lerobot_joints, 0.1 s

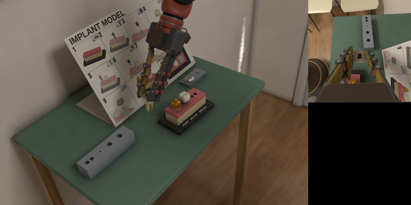R joints 3 47 41 51 46 54 -126, 729 120 158, 0 58 -82, 100 0 1, 33. Torso joints 418. Camera 170 646 747, 55 -54 -64, -74 -66 -9
{"j1.pos": 3.4, "j2.pos": 46.7, "j3.pos": 40.6, "j4.pos": 51.4, "j5.pos": 46.0, "j6.pos": 53.5, "j7.pos": -126.1, "grip.pos": 25, "t1.pos": 418.4}

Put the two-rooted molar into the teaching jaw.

{"j1.pos": 8.0, "j2.pos": 45.5, "j3.pos": 41.0, "j4.pos": 52.4, "j5.pos": 44.1, "j6.pos": 55.6, "j7.pos": -128.2, "grip.pos": 22, "t1.pos": 418.4}
